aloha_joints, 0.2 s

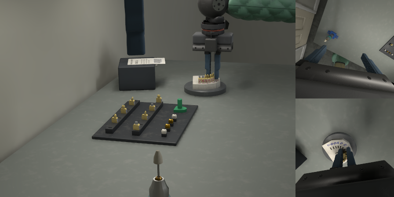R joints -18 77 23 109 79 -97 -59, 568 -694 50, 0 0 -100, -96 29 0, 13. L joints 108 33 -90 97 -74 97 -115, 773 72 319, 0 0 -100, 0 -100 0, 110. Torso joints 605. Base. Camera 762 699 437, 0 -95 -31, -100 1 -4
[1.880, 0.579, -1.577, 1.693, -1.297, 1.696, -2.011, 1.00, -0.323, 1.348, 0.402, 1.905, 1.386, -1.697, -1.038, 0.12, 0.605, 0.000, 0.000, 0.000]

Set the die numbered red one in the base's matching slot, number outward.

[1.880, 0.579, -1.577, 1.693, -1.297, 1.696, -2.011, 1.00, -0.322, 1.344, 0.404, 1.902, 1.391, -1.697, -1.041, 0.25, 0.605, 0.000, 0.000, 0.000]
